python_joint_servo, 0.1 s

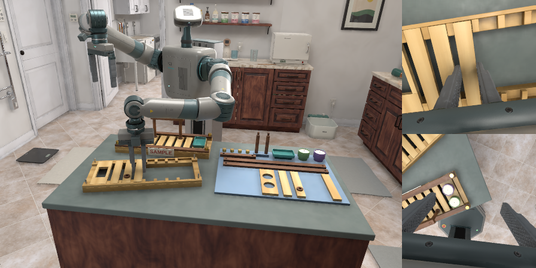R joints 119 12 -95 80 -63 96 -112, 603 1 318, 0 0 -100, 0 -100 0, 128. L joints 80 41 -75 80 81 -96 -96, 697 319 40, -1 -1 -100, -72 69 0, 29. Torso joints 659. Base. Camera 1325 1126 636, -72 -57 -40, -63 78 2
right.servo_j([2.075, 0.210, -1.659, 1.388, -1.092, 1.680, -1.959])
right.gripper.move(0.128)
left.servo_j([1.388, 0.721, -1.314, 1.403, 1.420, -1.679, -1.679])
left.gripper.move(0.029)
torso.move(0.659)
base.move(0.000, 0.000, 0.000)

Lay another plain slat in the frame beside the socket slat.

left.servo_j([1.384, 0.721, -1.317, 1.410, 1.411, -1.674, -1.671])
left.gripper.move(0.018)
